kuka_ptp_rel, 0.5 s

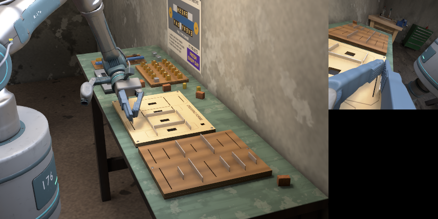R joints -70 65 90 -40 86 -19, 319 340 45, 37 -84 -39, -91 -42 3, 1. Torso joints 268. Base. Camera 586 -912 651, -12 90 -42, 99 11 -3

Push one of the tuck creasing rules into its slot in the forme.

PTP_REL {A1 -0.09, A2 1.07, A3 -0.69, A4 0.06, A5 -0.25, A6 0.28}
GRIP(0.0)
